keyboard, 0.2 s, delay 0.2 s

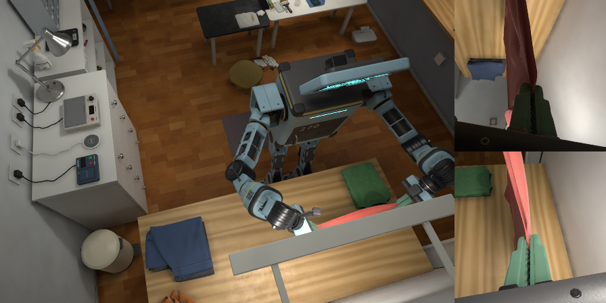R 303 1102 232, 68 74 -3, 25 -27 -93, 3. L 616 1106 308, -57 74 -37, 27 -26 -93, 3. Base. Camera 2414, 0 90 44, 100 1 0

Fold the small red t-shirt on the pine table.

R> d2 r1 s14 k1 e1 x3 L> d1 r2 s14 k2 l1 x3
